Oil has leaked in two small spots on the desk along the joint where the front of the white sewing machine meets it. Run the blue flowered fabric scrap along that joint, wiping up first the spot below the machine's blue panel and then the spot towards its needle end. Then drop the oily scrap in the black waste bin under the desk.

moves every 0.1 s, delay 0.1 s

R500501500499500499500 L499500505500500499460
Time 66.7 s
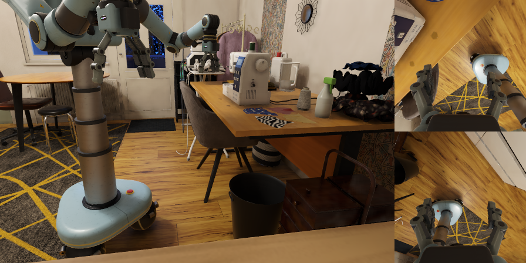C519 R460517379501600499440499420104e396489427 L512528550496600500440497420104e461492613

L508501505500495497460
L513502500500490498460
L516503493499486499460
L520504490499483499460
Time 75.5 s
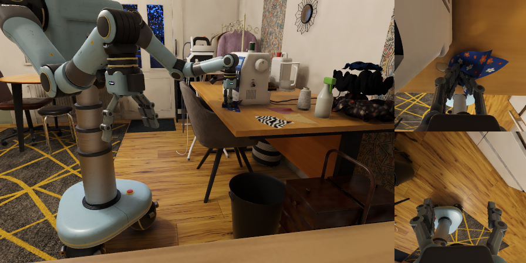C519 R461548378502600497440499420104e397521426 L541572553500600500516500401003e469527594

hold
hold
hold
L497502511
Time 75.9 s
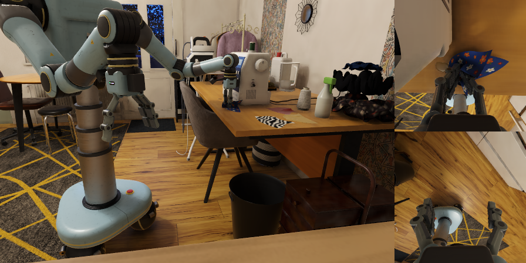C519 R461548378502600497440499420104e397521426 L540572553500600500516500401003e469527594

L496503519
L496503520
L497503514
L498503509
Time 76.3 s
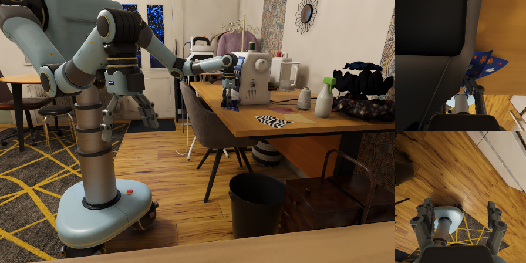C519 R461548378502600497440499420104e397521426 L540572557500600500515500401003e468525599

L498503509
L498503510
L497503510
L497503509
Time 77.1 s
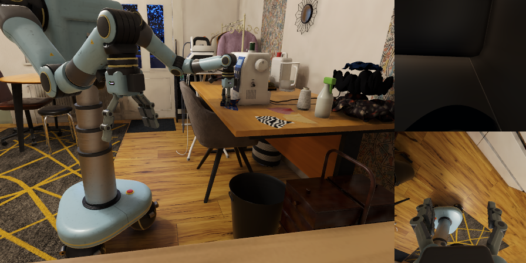C519 R461548378502600498440499420104e397521426 L539572561500600500515500401003e467523604

L497503510
L497503510
L498503510
L498503509
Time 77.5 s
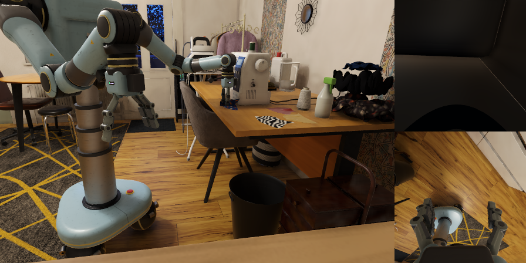C519 R461548378502600497440499420104e397521426 L539572563500600500516500401003e467522606

L497503509
L497503510
L497503510
L498503510
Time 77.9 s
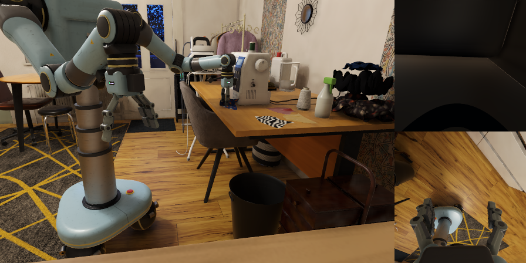C519 R461548378502600498440499420104e397521426 L538572565500600500516500401003e467520608

L497503510
L497503510
L497503510
L498503510
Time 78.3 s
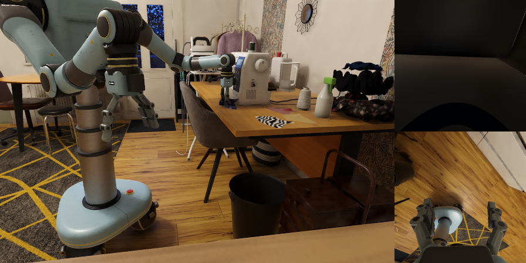C519 R461548378502600498440499420104e397521426 L538572567500600499516499401003e466519610

L497503511
L497503511
L497503511
L498503510
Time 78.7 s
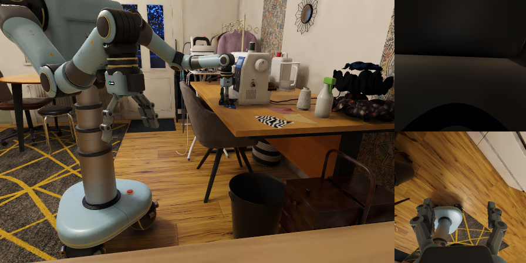C519 R461548378502600498440499420104e397521426 L538572569500600499516499401003e466517613

L497503510
L497503510
L497503511
L497503511
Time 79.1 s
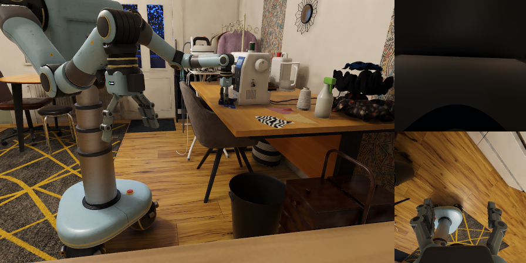C519 R461548378502600498440499420104e397521426 L537572571500600499516499401003e466515615

L497503511
L497503510
L497503511
L497503511
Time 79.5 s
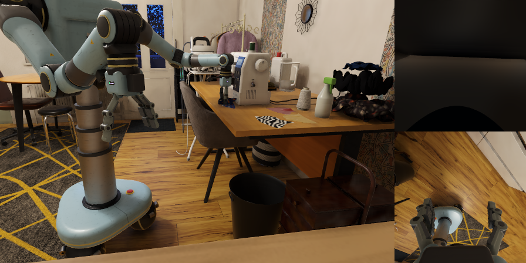C519 R461548378502600498440499420104e397521426 L537572573500600499516499401003e465513617

L497503511
L496503511
L496503511
L496503511
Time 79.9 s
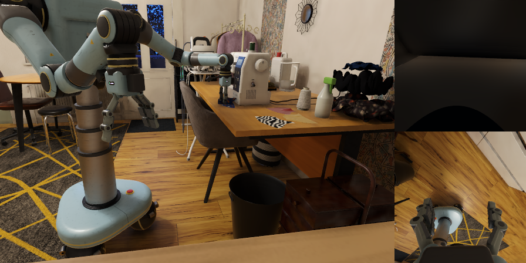C519 R461548378502600498440499420104e397521426 L537572575500600499516499401003e465511619

L497503511
L497503511
L497503512
L496503512
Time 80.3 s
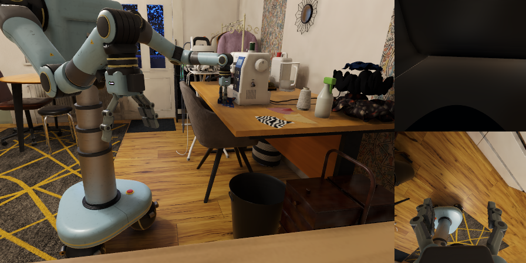C519 R461548378502600498440499420104e397521426 L537572577500600499516499401003e465509620

L496503511
L496503511
L496503512
L496503512
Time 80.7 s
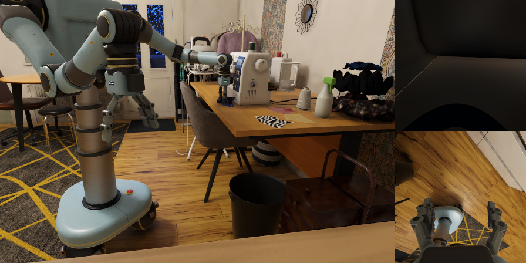C519 R461548378502600498440499420104e397521426 L536572579500600499516499401003e464507622

L496503512
L496503512
L496503512
L496503512
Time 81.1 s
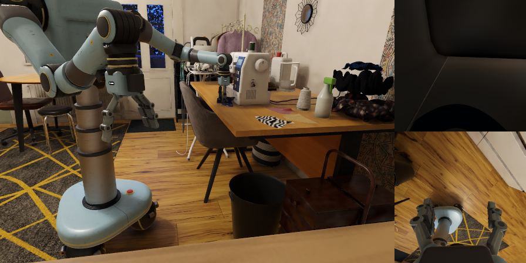C519 R461548378502600498440499420104e397521426 L536572581500600499516500401003e464504624

L495503513
L494503518
L493502523
L491502531501500500500
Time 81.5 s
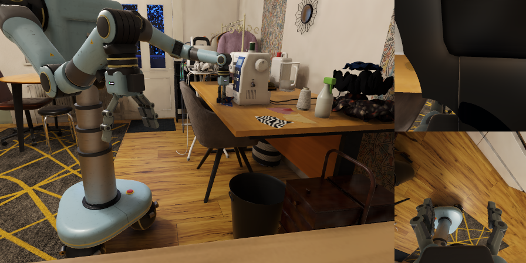C519 R461548378502600498440499420104e397521426 L535572584500600499516499401003e464501626

L489502537
L488501538501500501500
L487501534
L488500525
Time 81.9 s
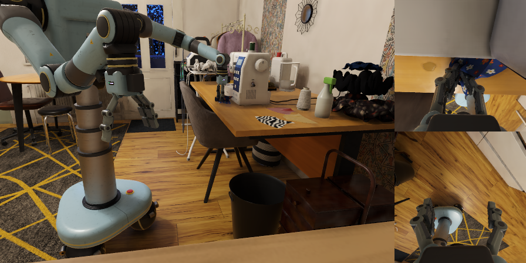C519 R460548378502600498440499420104e397521426 L534572594499600500516500401003e465485631

L488500518501500501500
hold
hold
hold
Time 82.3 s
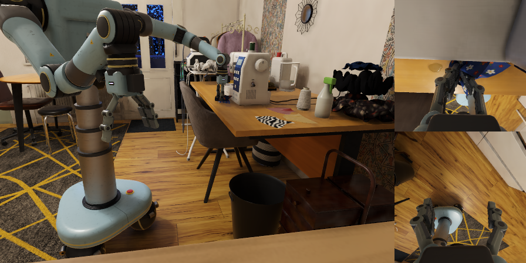C519 R461548378502600498440499420104e397521426 L534572596498600500515500401003e467479630

L489500526505499501500
L489500539509499502500
L489500537509500501500
L487500526506500501500
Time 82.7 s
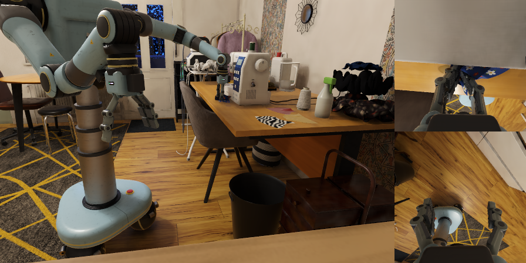C519 R461548378502600498440499420104e397521426 L534572603497600507516508402003e467480631

L487500519504500501500
L486500517503500501500
L486500516503500500500
L486500517503500500500
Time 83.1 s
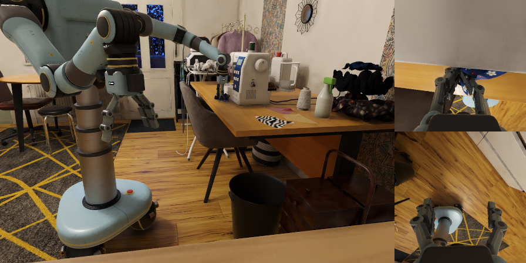C519 R461548378502600498440499420104e397521426 L534571606496599511515512402003e467480631

L486500517503500501500
L486500517503500501500
L485500517503499501500
L485500517503499500500
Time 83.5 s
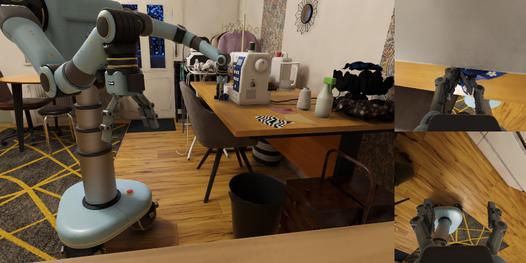C519 R461548378502600498440499420104e397521426 L534571608495599515515515402003e467479631

L486500517503500500500
L485500517503500500500
L485500517503500501500
L484499518503500501500
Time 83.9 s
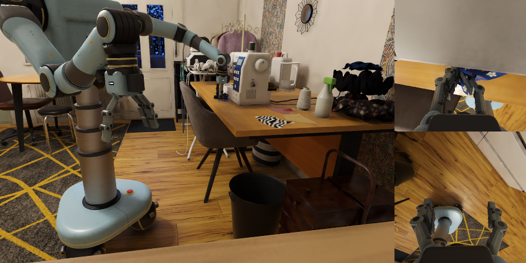C519 R461548378502600498440499420104e397521426 L534571610495598518516518403003e467478630

L484499517503500501500
L484499517503500500500
L484499516503500500500
L484499517503500501500
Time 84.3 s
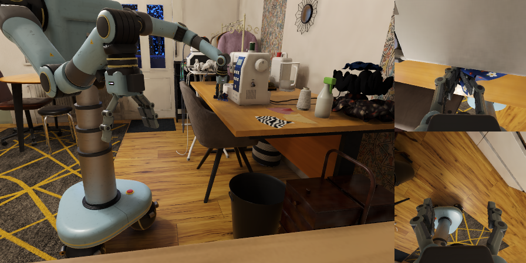C519 R461548378502600498440499420104e397521426 L533571613495598521515521403003e468477630

L483499517503500501500
L483499517
L483499517503500500500
L483499517503499501500
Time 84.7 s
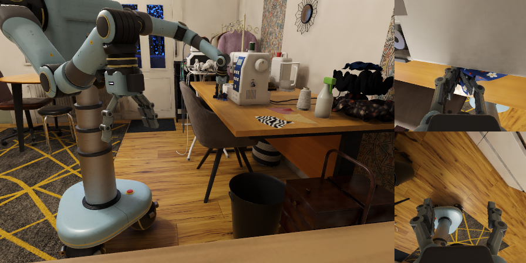C519 R460548378502600498440499420104e397521426 L533571615494597524515524404003e468476630

L482499517503499501500
L482499516503500501500
L483498517
L483499517502500501500
